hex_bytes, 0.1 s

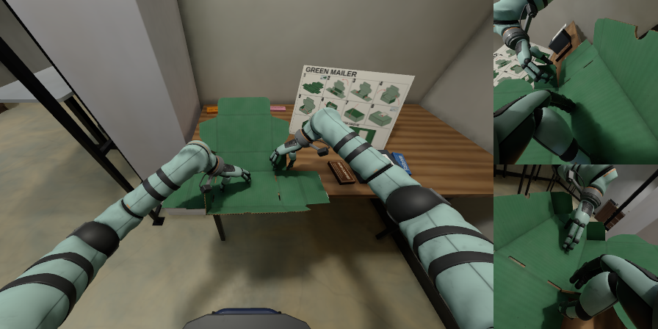R 131 449 405, 0 99 -10, -99 2 14, 32, tips 12 17 105, 18 61 105, 4 62 105. L -39 486 346, 3 100 2, -93 3 -37, 81, tips 13 10 102, 17 -89 104, 3 -91 105. Base. Head 0 34. Camera 1279, 0 73 68, 100 0 0

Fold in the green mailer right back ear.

800800800800800800B988008008008007F28008007F280080080080080080080019E800800800800800800800800800800800800800800
